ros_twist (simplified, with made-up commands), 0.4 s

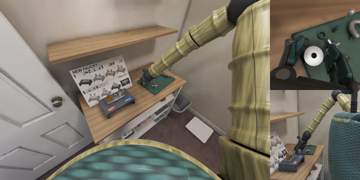R 811 -60 52, 64 5 -76, 8 -100 0, 62. Base. Head 3 46. Camera 131 4 616, 70 4 -72, 5 -100 0

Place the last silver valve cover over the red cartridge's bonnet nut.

twist: {linear: {x: 0.000, y: 0.000, z: 0.002}, angular: {x: 0.00, y: 0.00, z: 0.00}}
gripper: {position: 0.040}
cmd_vel: {linear: {x: 0.000, y: 0.000}, angular: {z: 0.000}}
head: {pan: 0.00, tilt: 0.00}
